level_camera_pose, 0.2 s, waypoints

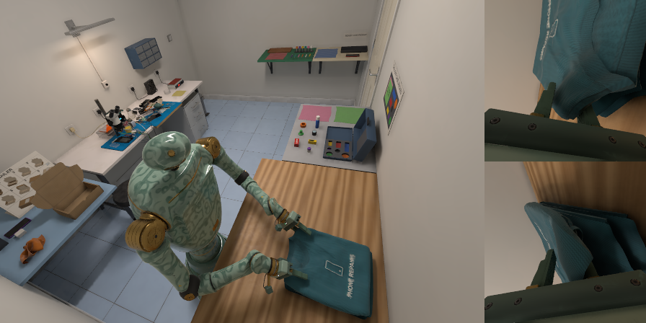R 110 1015 364, 87 47 -17, -44 88 18, 33. L 168 1007 555, 73 47 -49, -45 88 18, 32. Base. Camera 1884, -9 67 74, 99 14 0
R527754341587547483456588518033 L542752389573547451455588518032 B500500500

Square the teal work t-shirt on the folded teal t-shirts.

R527753341586548483455587518033 L542752389572549451454587519032
